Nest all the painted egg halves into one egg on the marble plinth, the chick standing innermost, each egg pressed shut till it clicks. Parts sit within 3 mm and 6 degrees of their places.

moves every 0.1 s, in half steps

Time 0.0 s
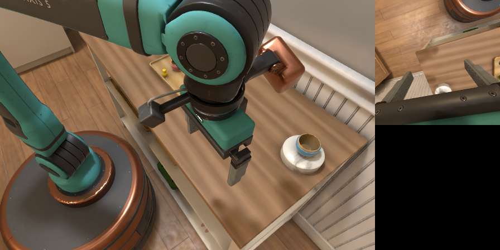C553 R509590302500600500449500586110

R497498501500500500460
R495502513500502500460
R489508531500504500460
R480518560500510500460
R472528588500514500463
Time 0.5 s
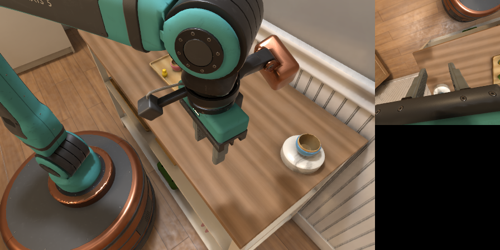C553 R507592307500600500451500587035

R465538614500516500500
R460540628501518498500
R457540635501518498500
R457540639501520498500
R456540640500520500500
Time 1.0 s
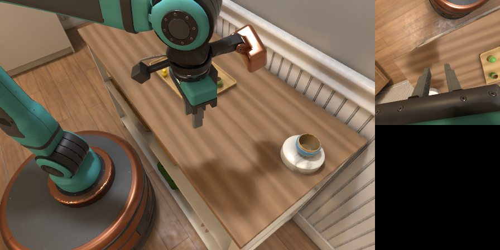C553 R501600329500600500461500592030

R458538641500520500500
R458538640501520498500
R458538640503518499500
R455538641503518499500
R457538642502518501500
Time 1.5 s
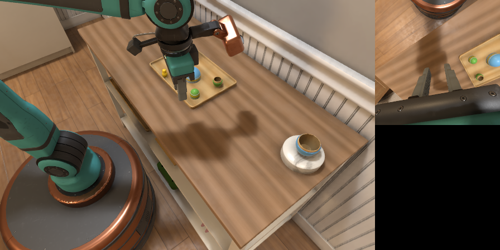C553 R492608358500600499474501597030

R456538641502520501500
R456540640502520500500
R458540640502520498500
R459542639502520498500
R458544639502520500500
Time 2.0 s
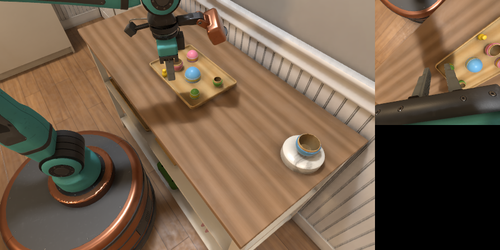C553 R485617385500600499487501599030

R458548637502520500500
R460554636502518500500
R460560635502518500500
R462568626502518500500
R465576615502520500500
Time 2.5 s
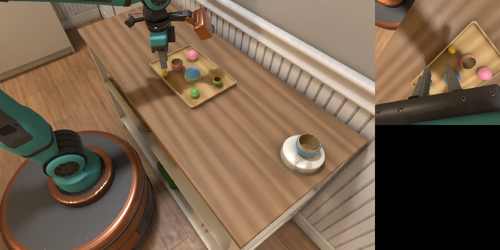C553 R477628411500600499500501600030

R473576588502518500500
R483568558502516500500
R491550530
R495528514502506500500
hold
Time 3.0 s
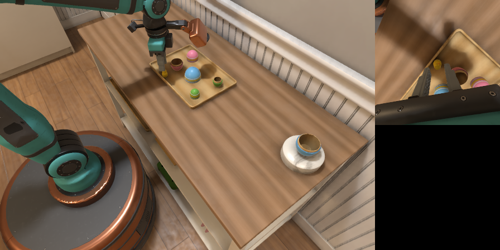C553 R474639421500600500508500600030

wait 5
R498496498
hold
hold
hold
R500500498
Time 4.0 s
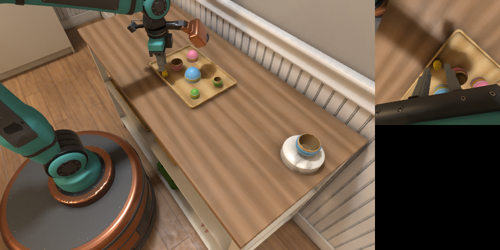C553 R474639421500600500509500600030

R502510498
R504522496
R504526496
R502524496
hold
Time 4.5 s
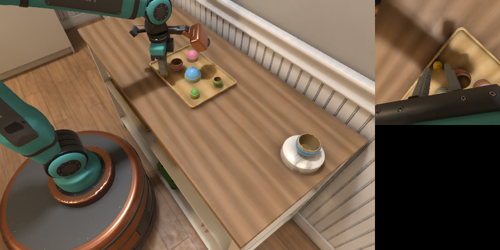C553 R475643420500600500509500600030

hold
hold
hold
R498500500500500500470
hold
hold
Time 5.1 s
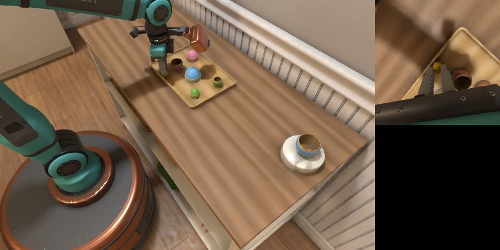C553 R475644420500600500509500600014

R500498500
hold
hold
R498484498
R500468498
R512446495
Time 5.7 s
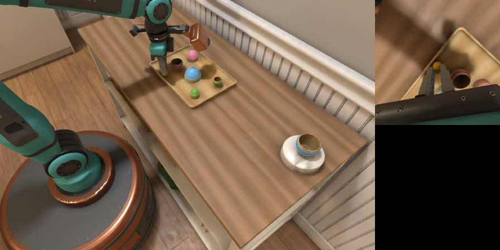C553 R475641420500600500509500600014

R531434489
R564438478
R596448470
R617464464
R629476459
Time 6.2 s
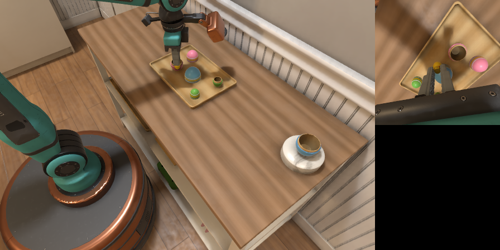C553 R490631416499600500509500600014

R633484458
R635490456
R631496458
R621500461
R598506469
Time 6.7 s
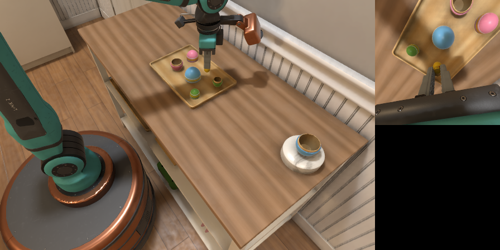C553 R515630408499600500509500600014

R572510476
R541510486
hold
hold
hold
hold
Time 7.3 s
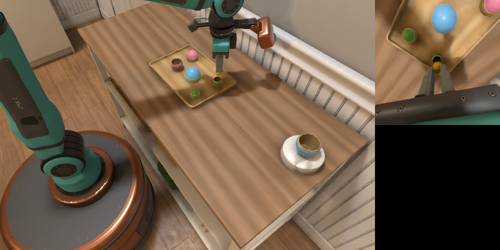C553 R523632406500600500509500600014

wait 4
R496516500
R494534501
R494550501
R496554500
R498544500
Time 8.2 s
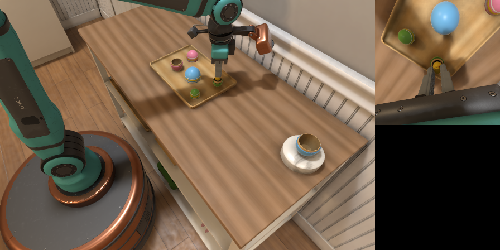C553 R522638406500600500509500600014

R498532500
hold
R498506500500500500512
hold
hold
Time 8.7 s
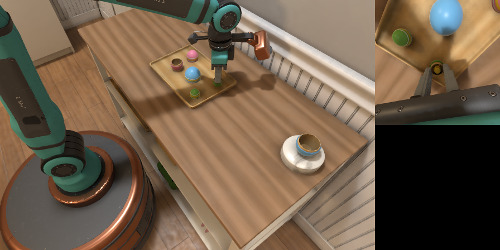C553 R522643406500600500509500600026

hold
hold
hold
R498484498
R494470497500500500522
R470460482
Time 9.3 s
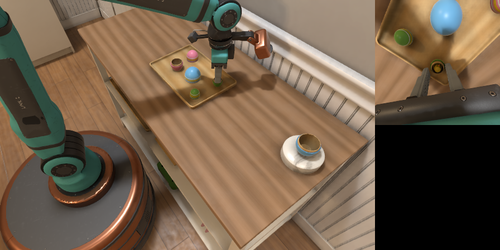C553 R522640406500600500509500600044

R443462467
R409476448
R392490437
R401508444
R426516458
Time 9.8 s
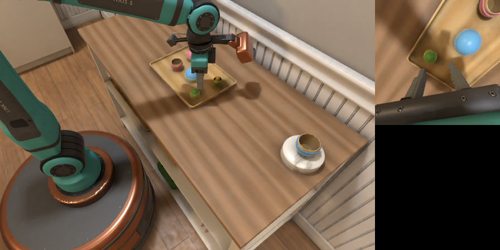C553 R505638396500600500509500600048

R458516476
hold
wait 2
R496498500
hold
R498500500
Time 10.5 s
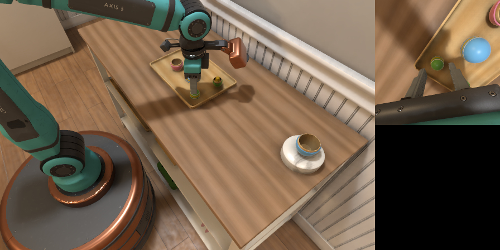C553 R502640394500600500509500600048

R498510500
R500520498
R498530498
R498534498
R498528500
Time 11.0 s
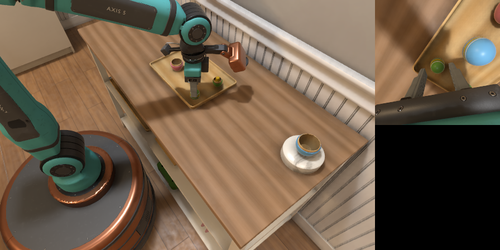C553 R502644394500600500509500600048

R498520500
R498512500
hold
hold
hold
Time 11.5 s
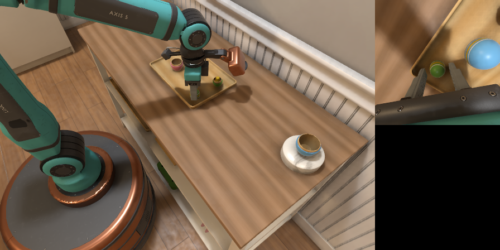C553 R502647394500600500509500600048

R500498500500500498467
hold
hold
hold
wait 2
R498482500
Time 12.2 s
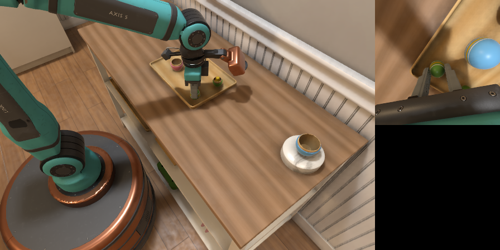C553 R502647394500600500509500600031

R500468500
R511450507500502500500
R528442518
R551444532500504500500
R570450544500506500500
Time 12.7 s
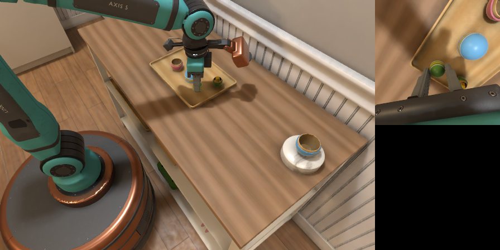C553 R505639396500600500510500600032

R583464550500508500500
R583476550500510500500
R569492542
R550502532500506500500
R529506518
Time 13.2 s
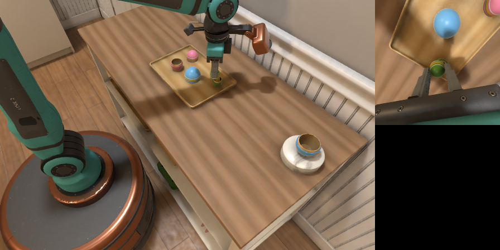C553 R520635405500600499515501599030

hold
hold
hold
hold
R500512500
R500526500
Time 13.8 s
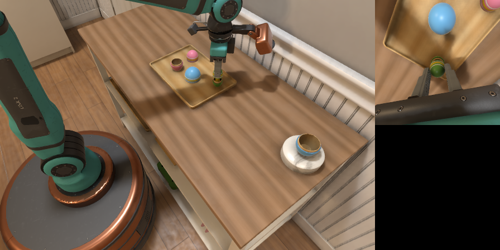C553 R522636406500600500515500599030

R500532500
R498530500
R498522500
R498520500
R498516500
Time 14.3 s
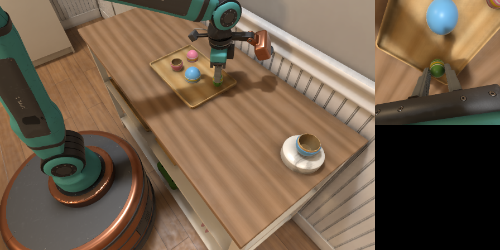C553 R522641406500600500515500599030

R498518500
hold
hold
hold
R498492500
R494468503
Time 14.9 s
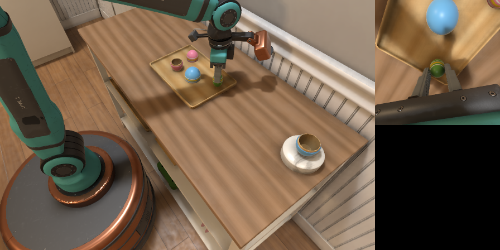C553 R522641406500600499515501599030

R480444513502502500500
R457424525
R426428546502504500500
R401442565500504500500
R384462580500506500500
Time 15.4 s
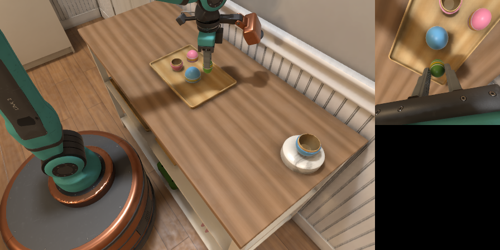C553 R511630413500600500517500598030

R374478584500506500500
R375492583500506500500
R383502579500506502500
R404510563500506502500
R430514547
